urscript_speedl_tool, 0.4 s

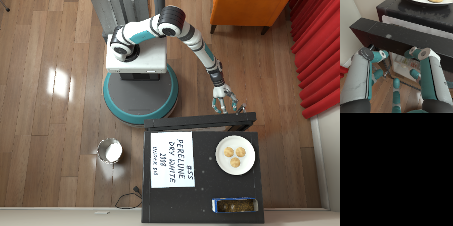R 320 1496 420, 36 58 -74, -73 66 16, 71, tips 0 -43 147, 42 -14 146, 25 35 146, -26 35 146, -41 -13 146. Camera 2324, 0 97 26, 100 0 0

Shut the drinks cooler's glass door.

speedl(in_tool([0.025, -0.013, 0.037, -0.04, 0.06, 0.04]), a=5)
rq_move(141)
set_thumb([0.000, 0.000, 0.000])
set_index([0.000, 0.000, 0.000])
set_middle([0.000, 0.000, 0.000])
set_ring([0.000, 0.000, 0.000])
set_little([0.000, 0.000, 0.000])
